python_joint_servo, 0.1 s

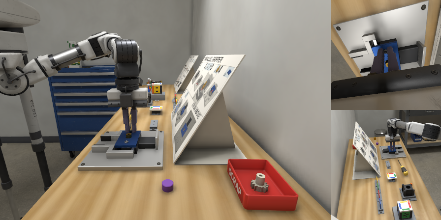R joints -42 112 94 102 69 81 -158, 734 -87 853, 1 -1 -100, 98 19 1, 10. Torso joints 504. Base. Camera 936 -595 1065, -18 94 -28, 98 18 -1
arm.servo_j([-0.738, 1.956, 1.648, 1.781, 1.207, 1.409, -2.762])
arm.gripper.move(0.010)
torso.move(0.504)
base.move(0.000, 0.000, 0.000)

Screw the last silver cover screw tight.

arm.servo_j([-0.738, 1.954, 1.646, 1.781, 1.209, 1.410, -2.745])
arm.gripper.move(0.000)
